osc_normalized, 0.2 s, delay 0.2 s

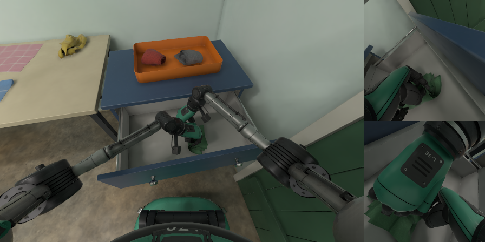R 514 -33 634, 5 -26 -96, -19 94 -27, 0, tips 18 45 121, 20 59 126, 4 59 125, -13 56 122, -28 56 110. L 424 -48 636, 0 1 -100, -20 98 1, 0, tips 11 -52 118, 22 -53 124, 3 -61 127, -13 -54 122, -28 -55 110. Base. Head 0 45. Camera 164 0 1216, 55 0 -83, 0 -100 0

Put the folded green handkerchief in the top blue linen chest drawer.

[-0.001, 0.016, 0.003, 0.000, 0.000, 0.000, 0.37, 0.002, 0.007, -0.001, 0.000, 0.000, 0.000, 0.000, 0.000, 0.000, -0.002, 0.016, 0.004, 0.004, 0.029, 0.000, -0.006, 0.012, 0.006, 0.000, 0.000, 0.000, 0.34, -0.002, -0.001, 0.003, 0.000, 0.000, 0.000, 0.000, 0.000, 0.000, 0.000, -0.010, 0.000, 0.000, -0.006, -0.005, 0.000, 0.000, 0.000, 0.000, 0.000]
